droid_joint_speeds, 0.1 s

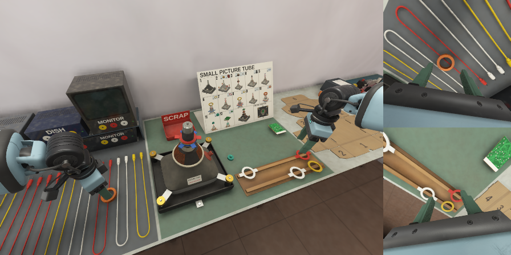R joints 128 53 -121 75 -77 72 -51, 567 -439 104, -2 1 -100, 93 -37 -2, 64. L joints 114 63 -108 121 -102 74 17, 413 300 60, 0 1 -100, 67 74 1, 67. Torso joints 407. Base. Head 0 44. Camera 195 -1 556, 72 0 -70, -1 -100 0

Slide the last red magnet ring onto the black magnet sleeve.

[-0.29, 0.02, 0.03, -0.45, 0.05, -0.21, -0.06, 0.42, 0.00, 0.01, 0.00, 0.00, 0.00, 0.00, 0.00, 0.40, 0.000, 0.000, 0.000, 0.00, 0.00, 0.00]
